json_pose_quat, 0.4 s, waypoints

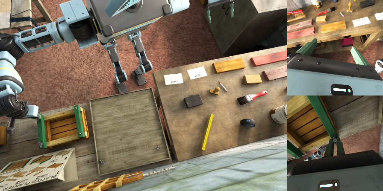R 355 -623 131, -1 -2 -100, -38 -93 2, 11. L 255 520 183, 81 -11 -58, -39 -84 -39, 110. Base. Camera 730 -250 964, -28 17 -94, 44 90 3
{"right": {"position": [0.355, -0.623, 0.131], "rotation": [0.010, 0.981, -0.192, -0.004], "gripper": 0.011}, "left": {"position": [0.255, 0.520, 0.183], "rotation": [0.082, -0.844, 0.273, -0.453], "gripper": 0.110}, "base": [0.000, 0.000, 0.000]}

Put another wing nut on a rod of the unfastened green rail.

{"right": {"position": [0.355, -0.623, 0.133], "gripper": 0.022}}
